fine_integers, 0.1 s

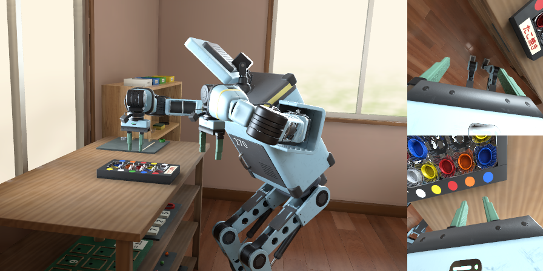R 543 -199 84, 1 -1 -100, 80 -59 1, 35. L 373 143 132, 1 0 -100, 0 -100 0, 110. Base. Camera 1024 1337 453, -45 -87 -19, -89 45 4
54281,-19935,8406,27959,14096,82,3499,37319,14336,13185,-31372,-3,-112,11000,0,0,0

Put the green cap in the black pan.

50731,-25132,8306,28028,14123,20,3799,37310,14357,13181,-31362,-5,-108,11000,5,15,1
